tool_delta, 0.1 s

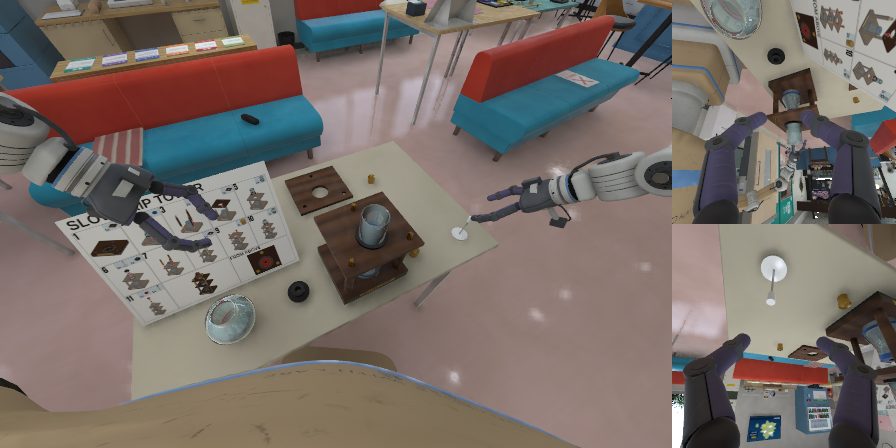R 389 469 392, -41 82 40, -70 -1 -71, 78, tips 0 -48 146, 0 47 147. L -227 335 234, 57 82 6, -10 0 100, 40, tips 0 28 146, 0 -28 147. Base. Head 4 54. Camera 634, 0 81 58, 100 0 0

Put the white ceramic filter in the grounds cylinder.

R522478523503500502501i500501500 L500500500500500500501t500500500i500500500 B500500500 E500500
